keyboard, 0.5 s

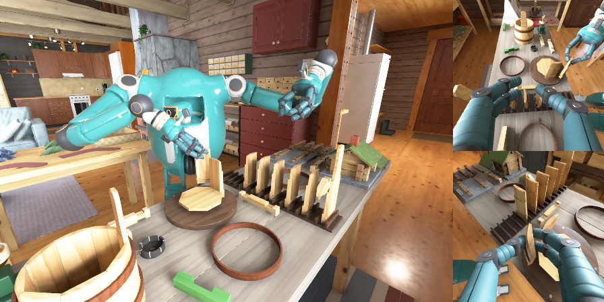R -83 214 648, 77 64 0, 0 0 -100, 4, tips 0 -10 144, 12 11 146, -12 12 146. L 182 86 622, -60 64 -48, -62 1 78, 22, tips 0 20 145, 12 -19 147, -12 -19 147. Base. Camera 364, 0 31 95, 100 1 0

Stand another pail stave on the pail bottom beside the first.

R> f11 s7 k1 e3 j1 x4
